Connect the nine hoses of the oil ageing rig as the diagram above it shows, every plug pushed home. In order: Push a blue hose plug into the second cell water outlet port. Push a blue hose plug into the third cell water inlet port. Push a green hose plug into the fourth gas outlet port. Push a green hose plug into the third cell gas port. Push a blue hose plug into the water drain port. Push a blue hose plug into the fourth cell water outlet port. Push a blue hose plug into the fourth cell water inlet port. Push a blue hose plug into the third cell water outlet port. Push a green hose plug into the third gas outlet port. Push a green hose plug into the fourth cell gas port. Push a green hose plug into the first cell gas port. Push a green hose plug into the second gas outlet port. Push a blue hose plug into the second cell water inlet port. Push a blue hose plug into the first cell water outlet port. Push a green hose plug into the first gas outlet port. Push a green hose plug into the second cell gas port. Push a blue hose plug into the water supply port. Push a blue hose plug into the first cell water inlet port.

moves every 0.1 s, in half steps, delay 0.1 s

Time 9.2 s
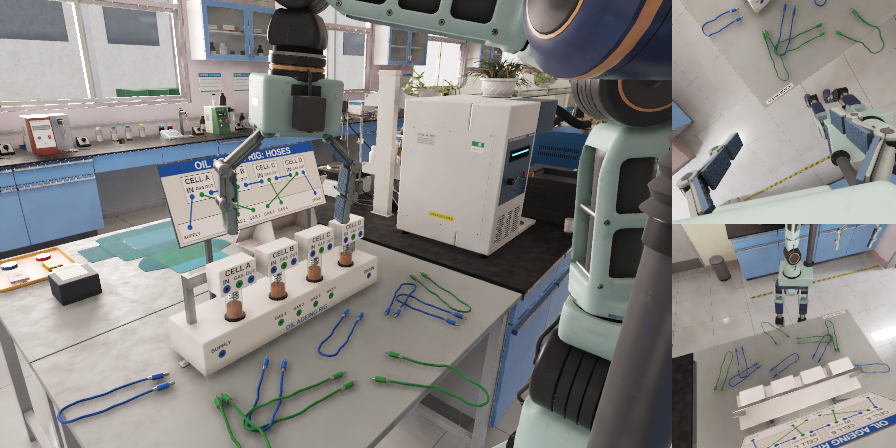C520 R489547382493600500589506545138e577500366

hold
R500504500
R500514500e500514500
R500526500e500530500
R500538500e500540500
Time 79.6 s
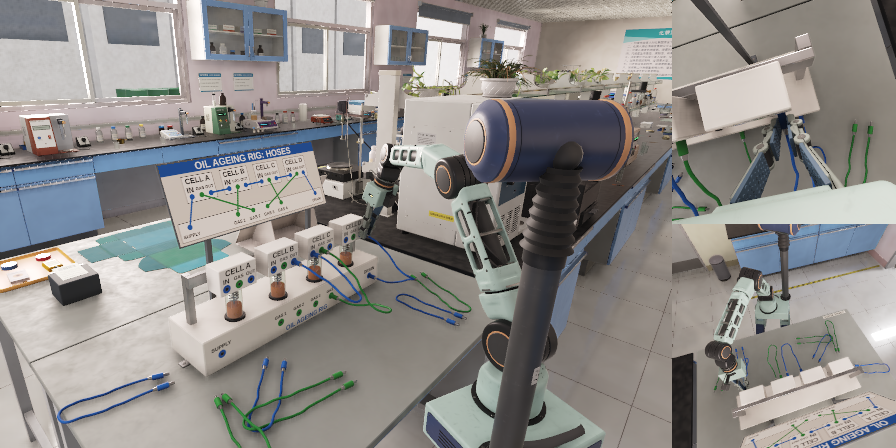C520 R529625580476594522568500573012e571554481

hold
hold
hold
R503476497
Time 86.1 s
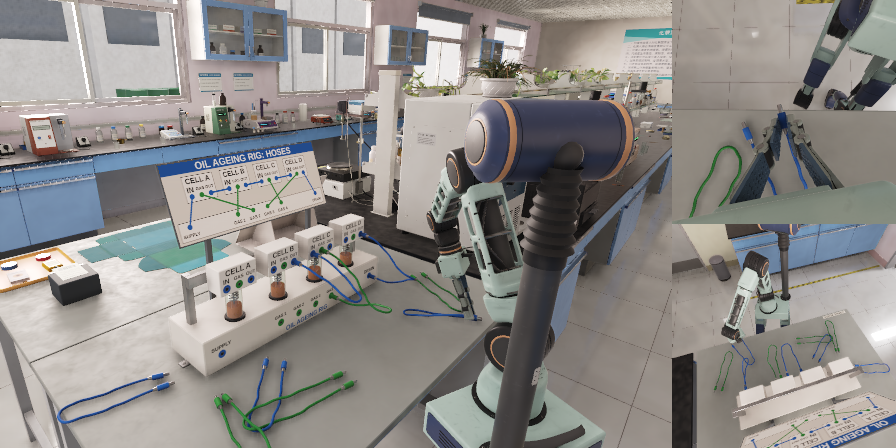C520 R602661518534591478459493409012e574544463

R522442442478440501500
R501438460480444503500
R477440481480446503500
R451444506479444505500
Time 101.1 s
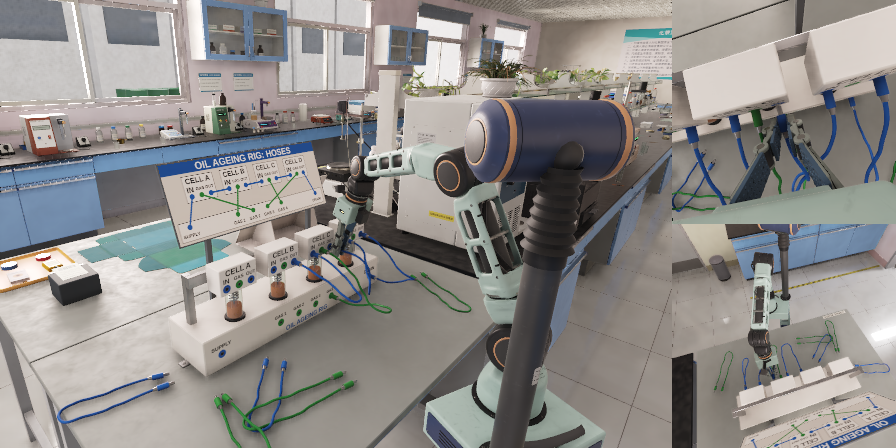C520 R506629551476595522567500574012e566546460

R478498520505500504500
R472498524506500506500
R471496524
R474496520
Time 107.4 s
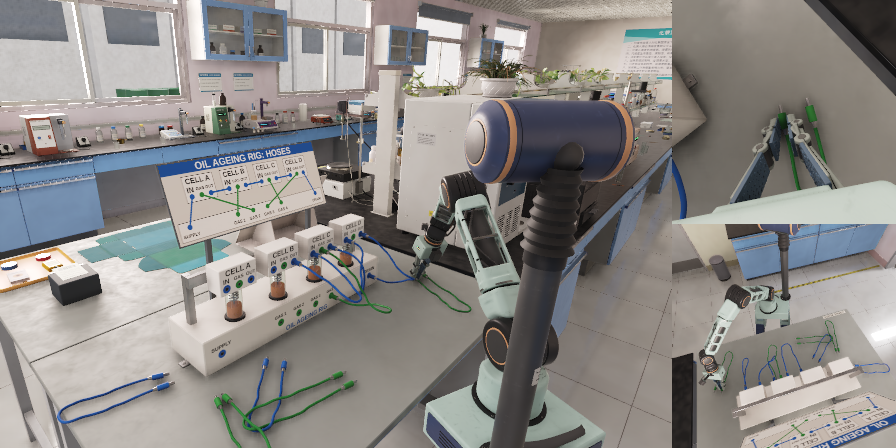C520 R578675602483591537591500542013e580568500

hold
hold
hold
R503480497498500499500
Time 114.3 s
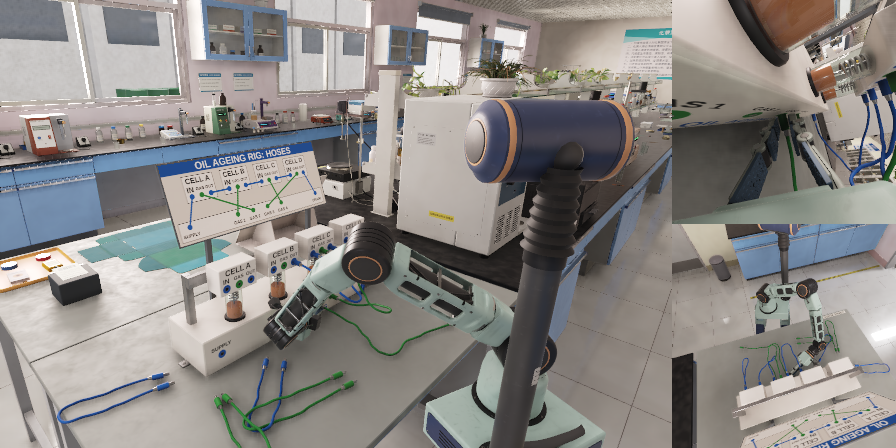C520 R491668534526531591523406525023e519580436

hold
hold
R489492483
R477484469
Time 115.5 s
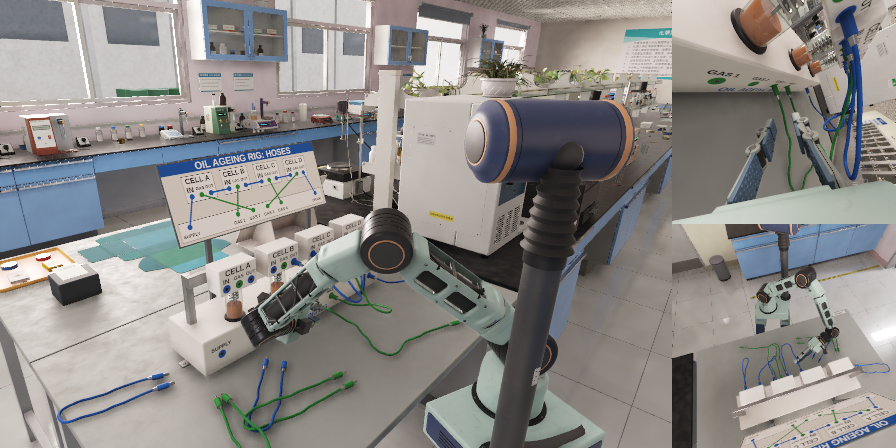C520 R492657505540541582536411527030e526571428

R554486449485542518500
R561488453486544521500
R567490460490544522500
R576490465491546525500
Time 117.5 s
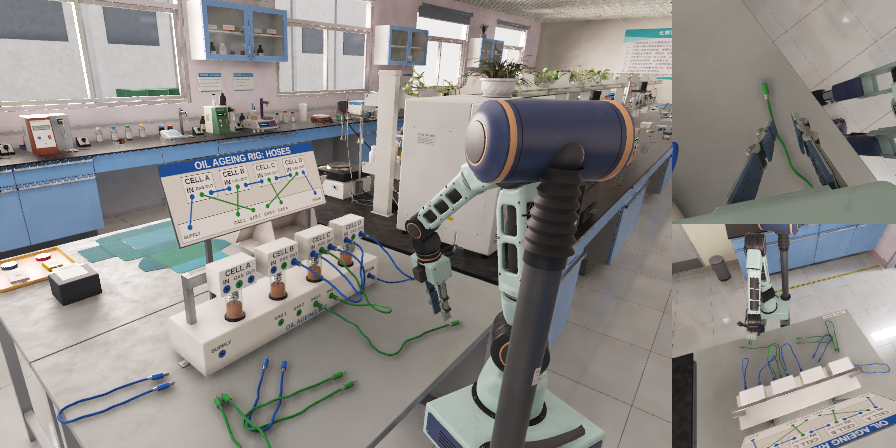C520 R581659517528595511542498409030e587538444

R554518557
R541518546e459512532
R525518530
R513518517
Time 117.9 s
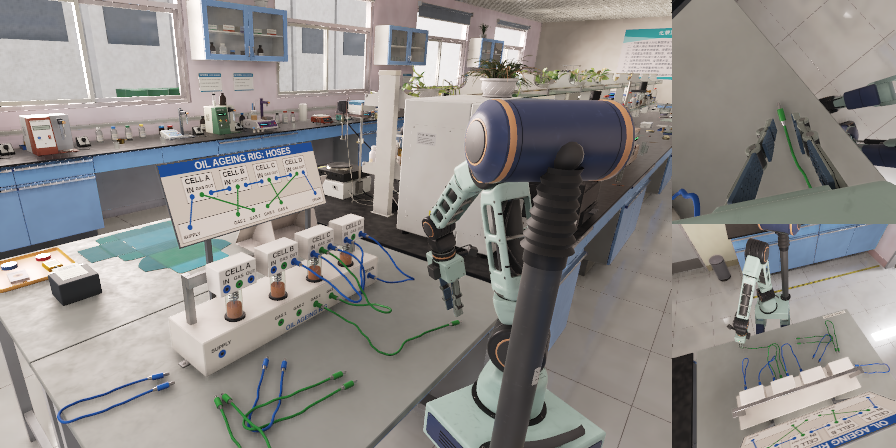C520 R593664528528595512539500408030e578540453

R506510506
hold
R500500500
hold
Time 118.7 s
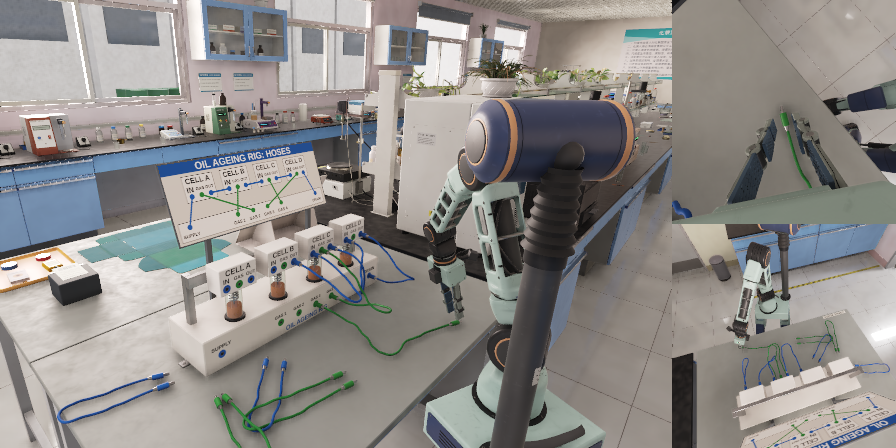C520 R593668529528595513540500408030e576542455

R502540501
R502528501
R502518501
hold
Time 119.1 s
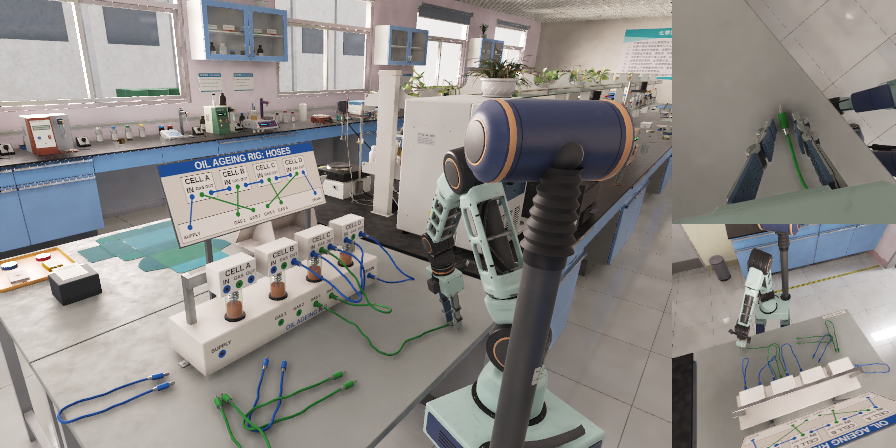C520 R593675530528595513540500408030e570545461

R500504500500500500490
R500506500498500499471
hold
hold
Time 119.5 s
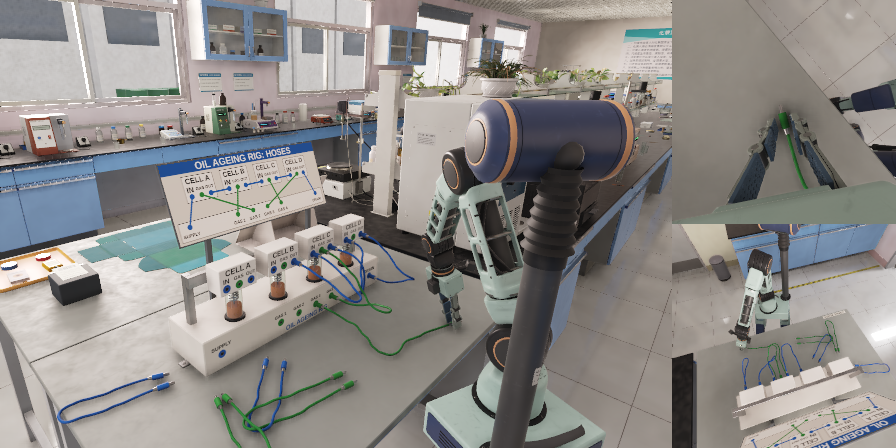C520 R593675530528595512540500408019e570545461

R503502497500500500500
hold
hold
hold
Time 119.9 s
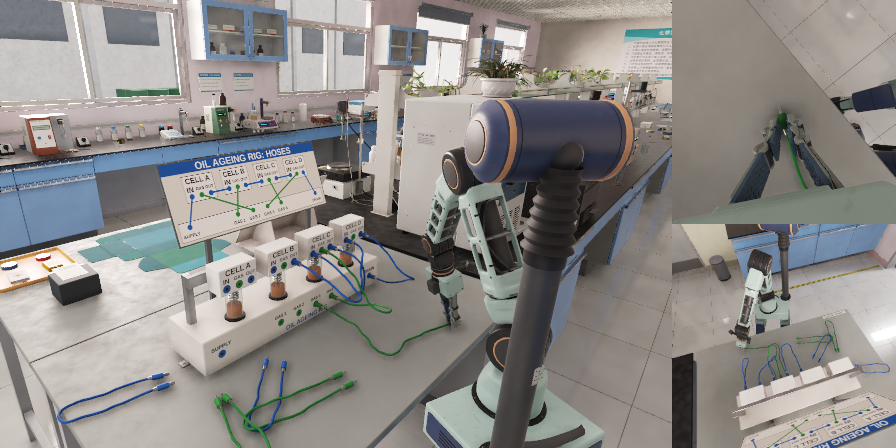C520 R593675530528595513540500408013e570545461

R499482497
R494458500
R478440509500490500500
R464436519500478500500
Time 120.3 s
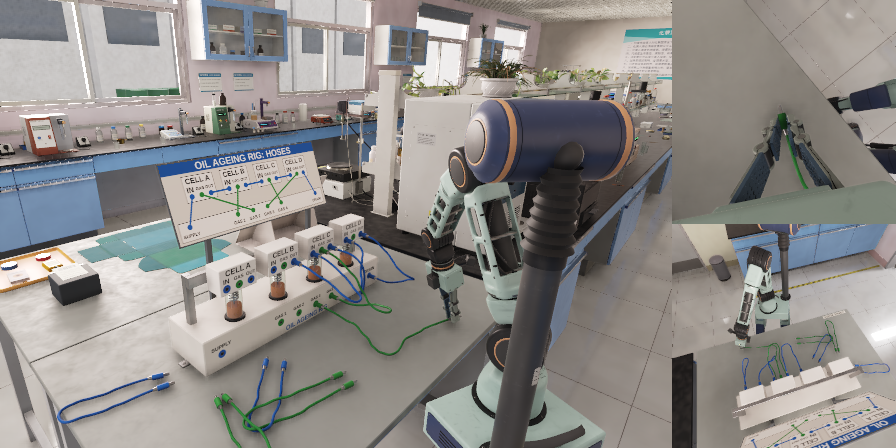C520 R592669530528595513541500409012e572543458

R455438525500462500500
R452442528500450500500
R449444531500440500500
R448444533500434500500
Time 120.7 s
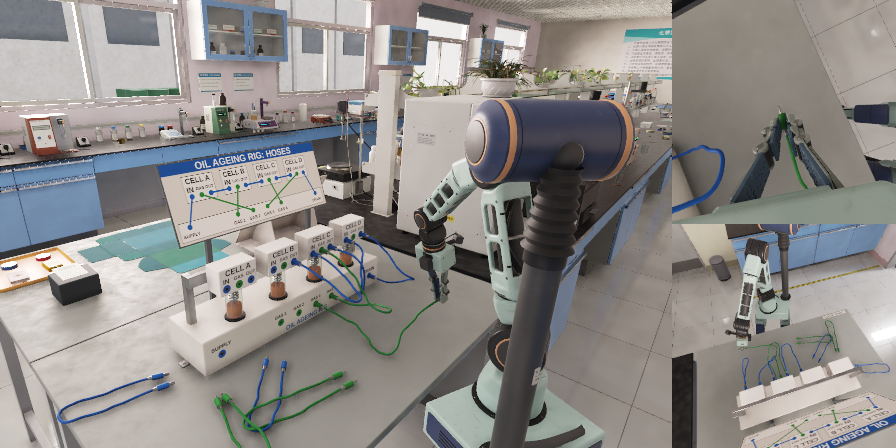C520 R582656536523595521567500426012e580540451

R446442534500434500500
R443444535500434500500
R441448535500432500500
R441450535499432502500
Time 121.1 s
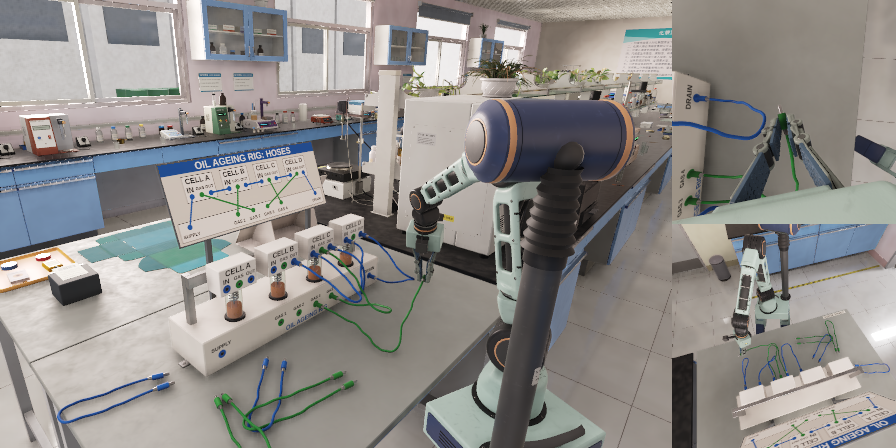C520 R570644543510595529595500468012e586538448

R439452536499432502500
R437456540500434500500
R436460539500432500500
R433462540502432501500
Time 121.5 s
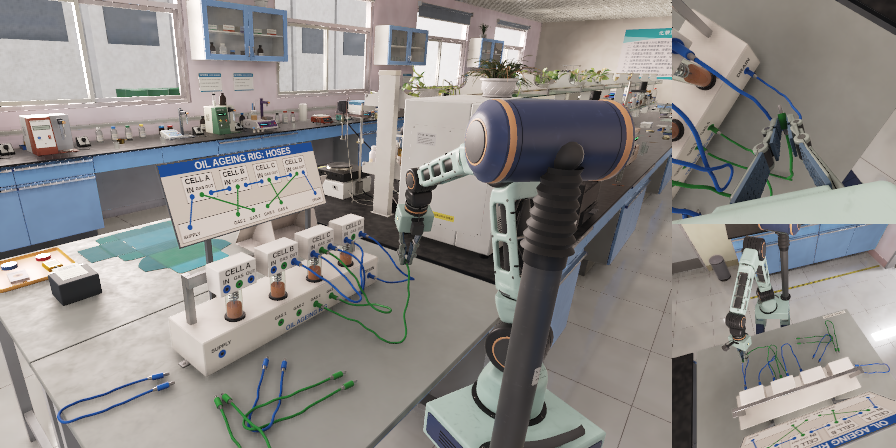C520 R554632552493595529597500524012e584539451

R435466541502434501500
R435472541502436501500
R434478543501446503500
R436482543499460502500
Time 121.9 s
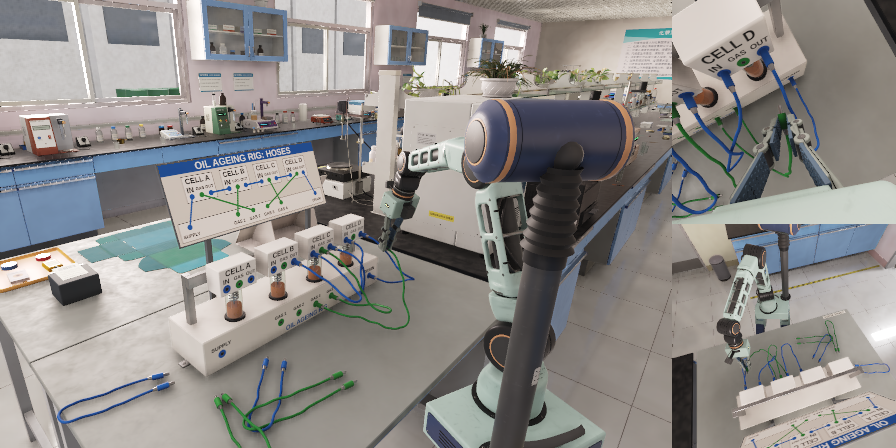C520 R542626560481595524579500561012e579542459

R442490539500476500500
R451496536502488501500
R465500528
R478502520
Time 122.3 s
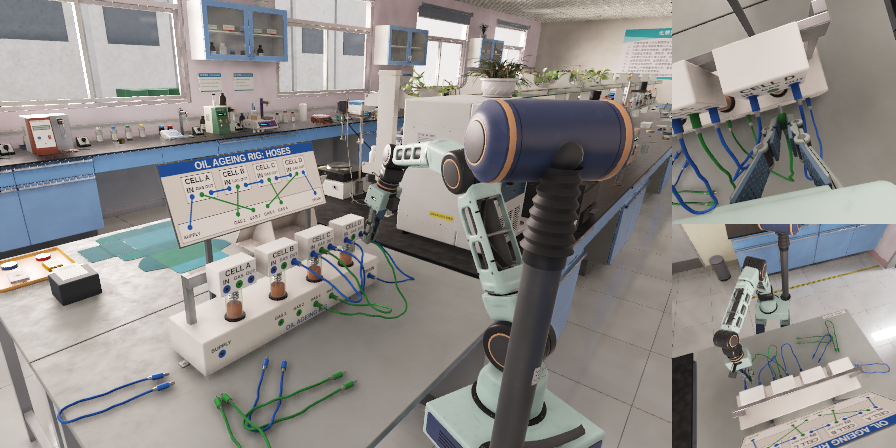C520 R530624568478595520568500573012e572547470

R488502509
R497498503
hold
hold
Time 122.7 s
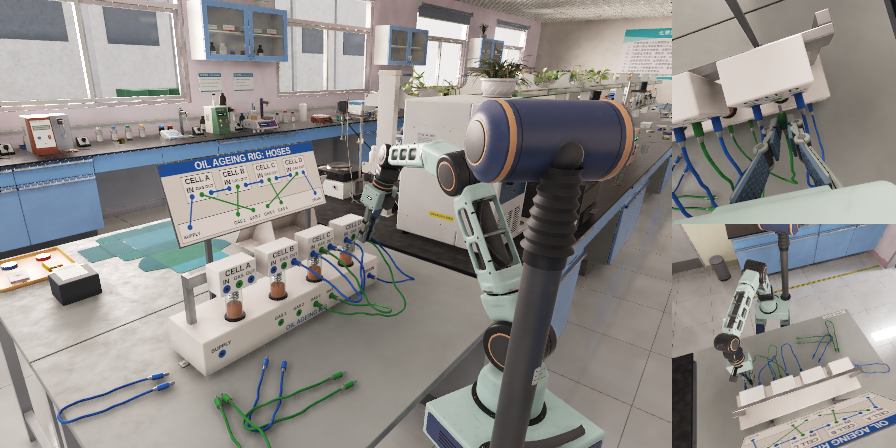C520 R528624570477595521568500573012e570549472

hold
R497502501500498500500
R493504502
R489502507501498498500
R486500510e482510509
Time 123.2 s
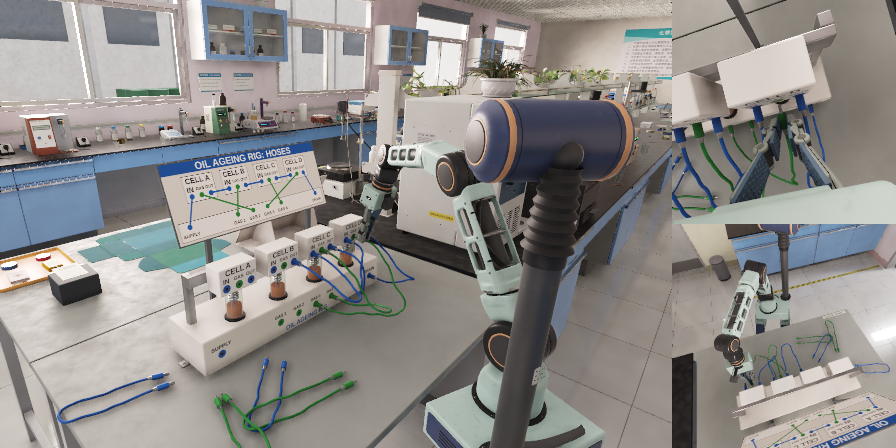C520 R527625570477595521568500574012e570550473

R485500514
R482502515501500503500
R478498520504500506500
R471498524506500506500
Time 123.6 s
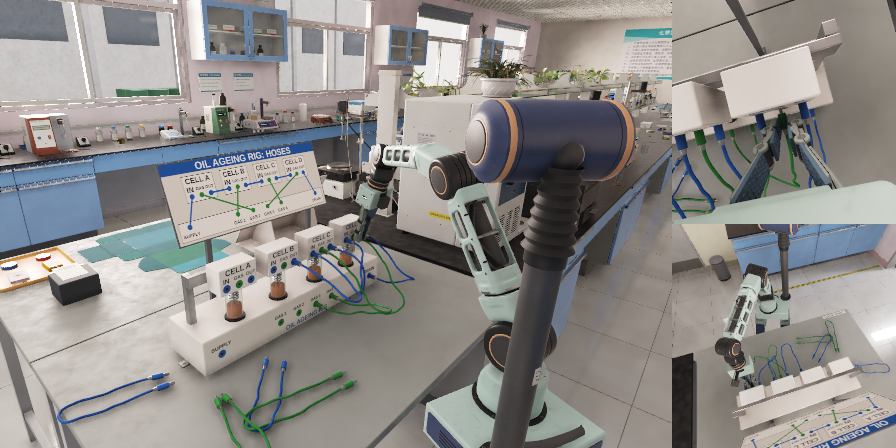C520 R524625573477595521567500574012e567552475

R469496523506500506500
R468496525
R472496520
hold
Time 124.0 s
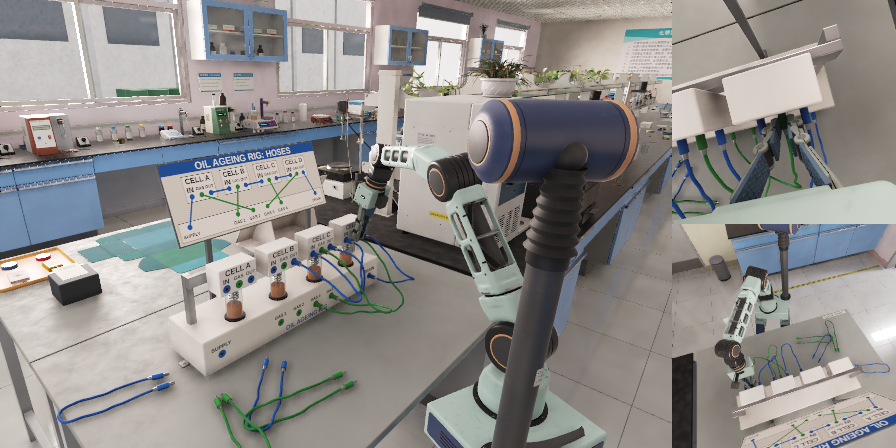C520 R523625574477595520567501574012e566554477

R472496520
R474496519
R488498509505500504500
R503498499504500501500
R505498498
hold
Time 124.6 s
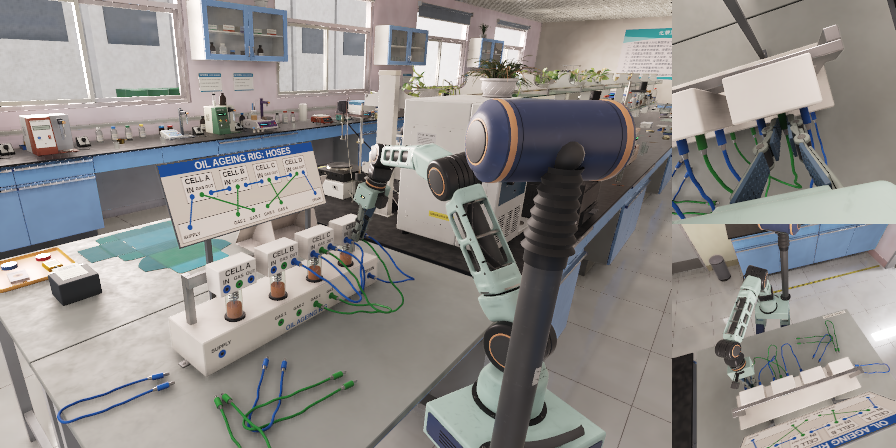C520 R523625574477595521567500574012e566553476

hold
R501500498500500500511
R500500500
hold
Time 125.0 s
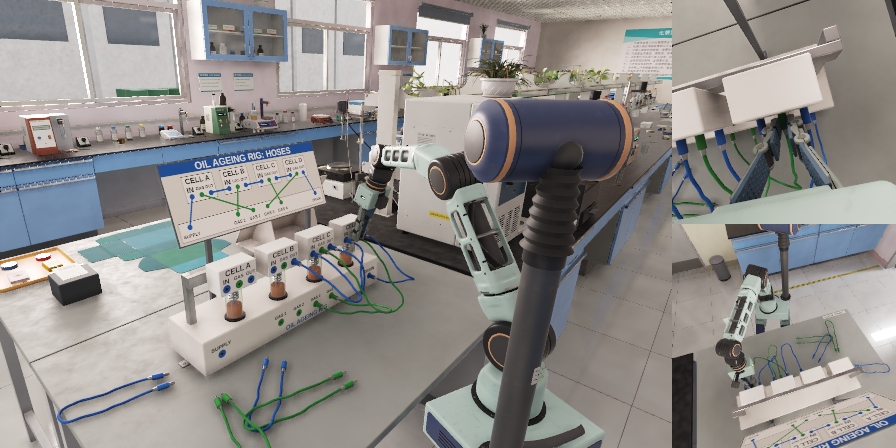C520 R523625574477595522567500574013e567552475

hold
hold
R503476499
R506452496
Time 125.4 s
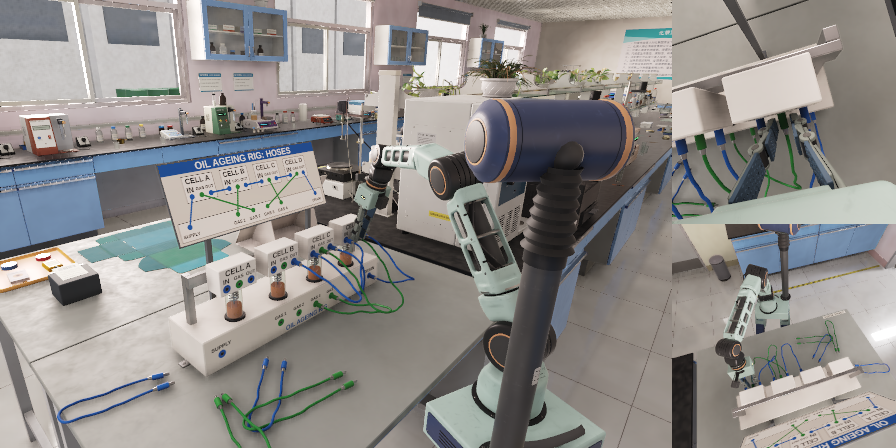C520 R523625574477595521567500574024e567552475

R509438486501504498500
R507440473501508498500
R500450445501520498500
R495462418501532498506
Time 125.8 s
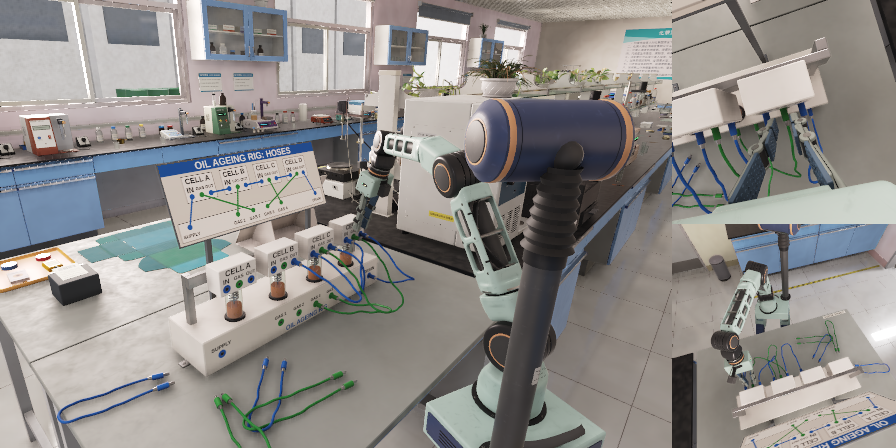C520 R524613571478595523569499572024e569550472

R487476398503546497500
R485490393503556497500
R481500392503558499500
R481510392501560498500
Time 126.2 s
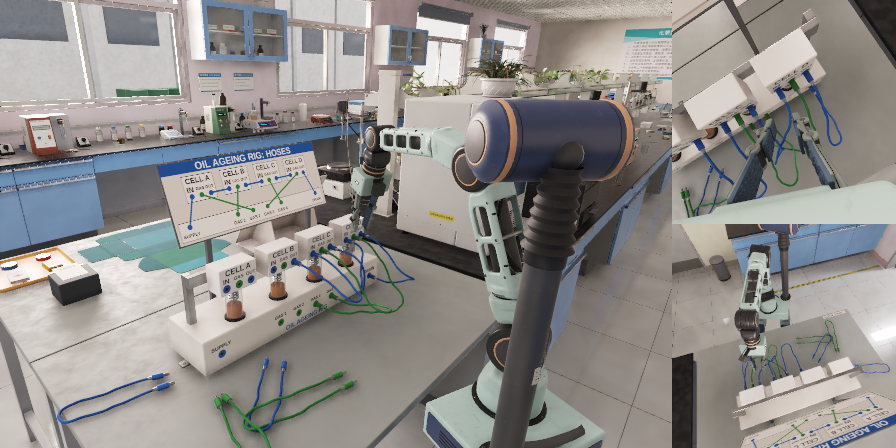C520 R522608550488594531589497546030e575541453

R479518391501562498500
R476524392502562501500
R478532393502562501500
R479538395499560502500
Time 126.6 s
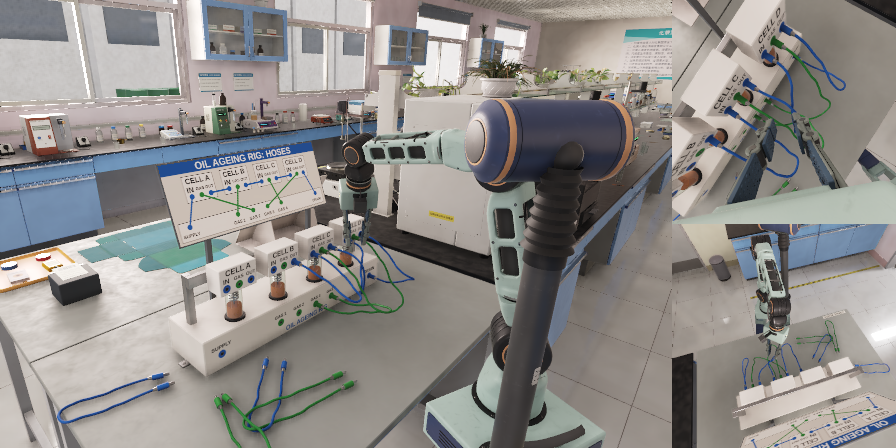C520 R518611527503594535600496503030e580539443

R478544399499560502500
R477550401499562502500
R476556405499560504500
R477560407499560504500
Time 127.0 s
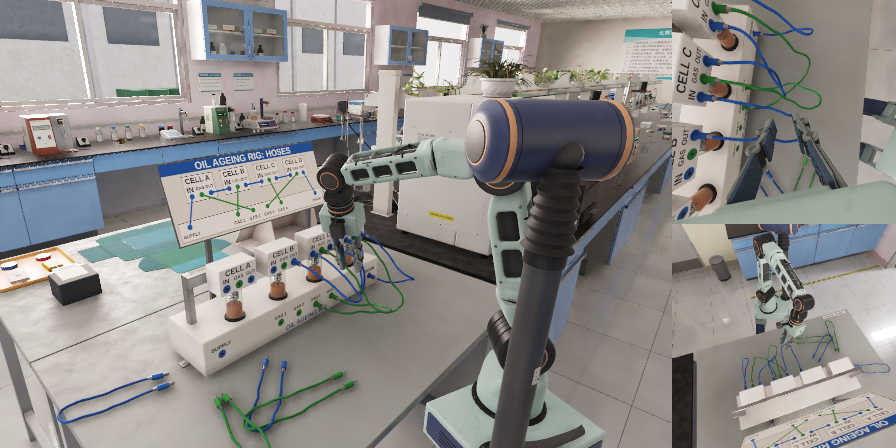C520 R512622502518593531589498454030e574540439

R480566411499560504500
R479574414499556504500e452516481
R480580423496542505500
R482584430496528505500
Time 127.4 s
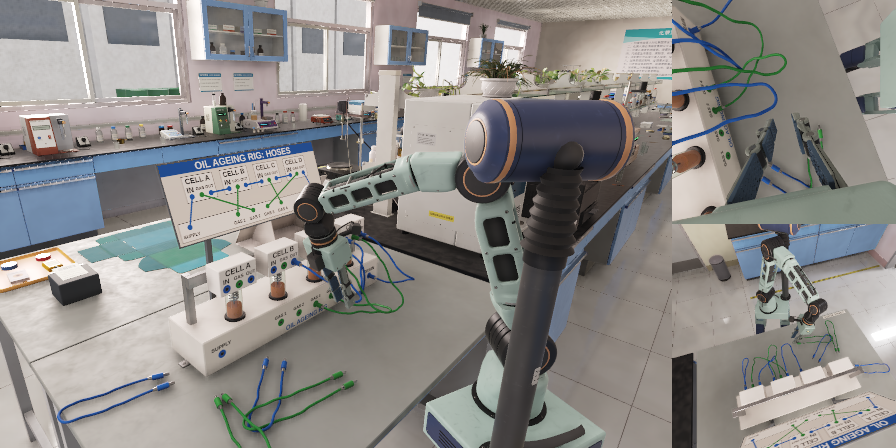C520 R508635485526594522565500424030e567542436

R486586442497516503500
R487584451
R491574465497500503500
R495562477497500503500
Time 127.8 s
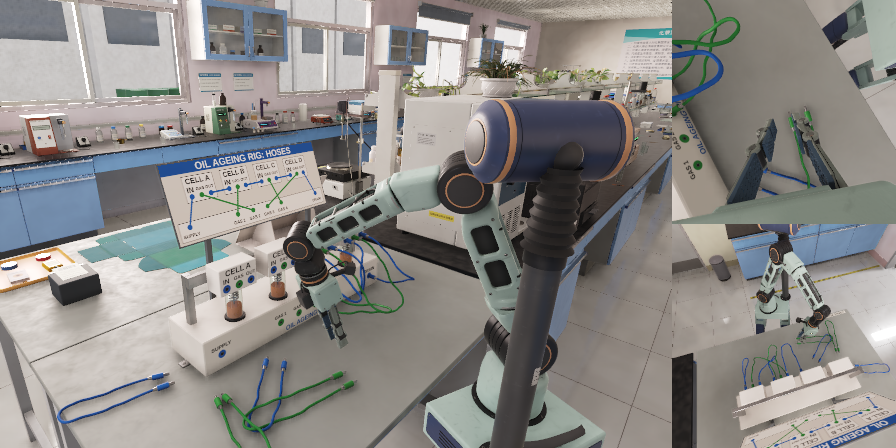C520 R505653472528595517554500416030e558545433

R500546489
R499530496
R502514501
R502504501
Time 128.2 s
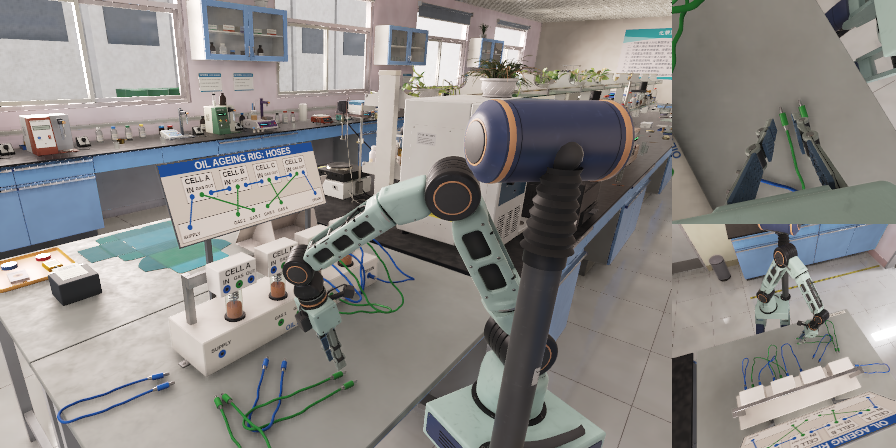C520 R505664468527595516554499416030e554548433

hold
hold
R495518502500498500500
R494538504502494501500
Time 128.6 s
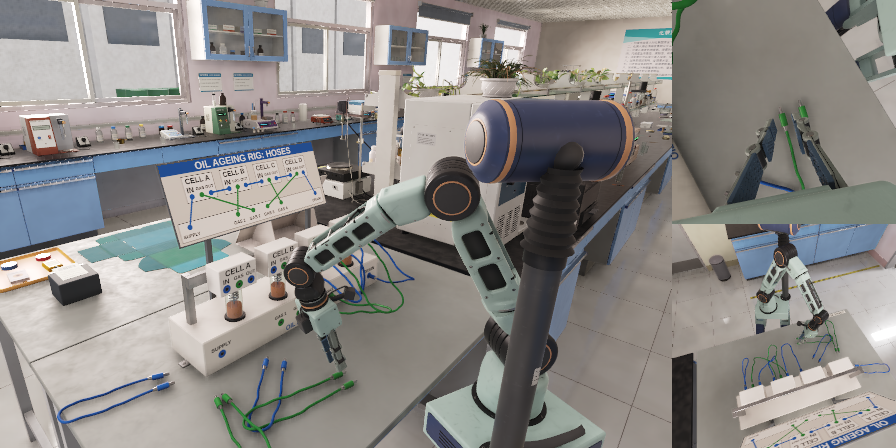C520 R505665468526595516554499416030e554548433

R497546503
R501540503
R503530503
R502520501499498502500
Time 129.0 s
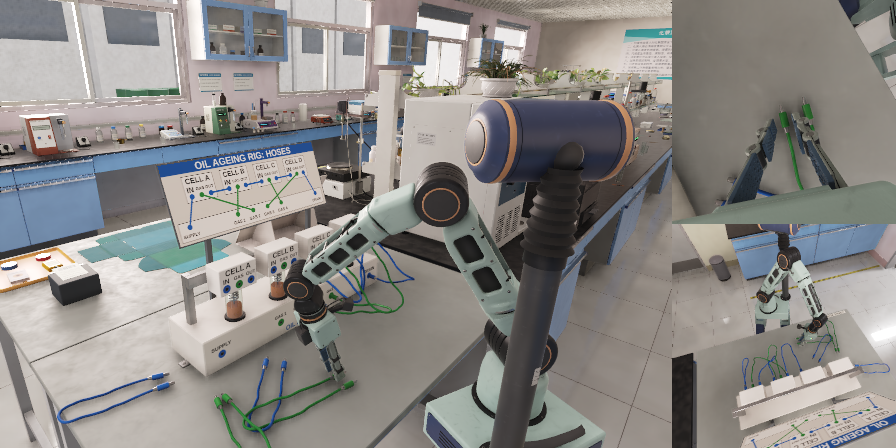C520 R504674469526595517556500417030e548551432

hold
R500508500500500500490
R500508500500500500490
R503508499500500500490
